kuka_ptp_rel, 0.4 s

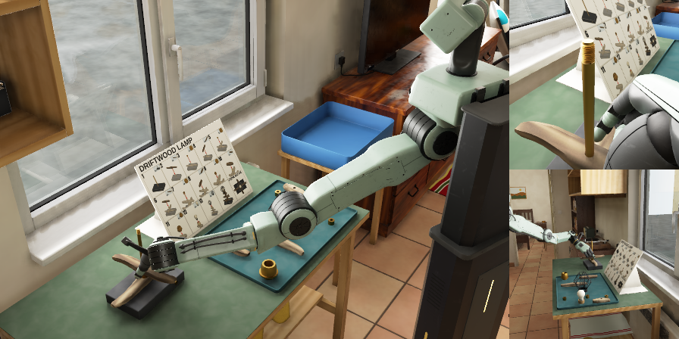R joints -74 57 30 -49 -87 140, 466 665 95, 44 35 -83, 61 -79 0, 29, tips 19 22 148, 19 90 150, 8 52 89, -14 49 79. Torso joints 583. Base. Camera -765 1050 1196, 72 -45 -53, -53 -85 0

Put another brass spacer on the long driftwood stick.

PTP_REL {A1 -0.04, A2 -3.55, A3 10.09, A4 0.04, A5 -4.37, A6 -4.87}
GRIP(26.8)
SET_thumb({thumb_x -0.2, thumb_y 2.6, thumb_z 0.6})
SET_index({index_x -0.5, index_y -3.6, index_z 0.8})
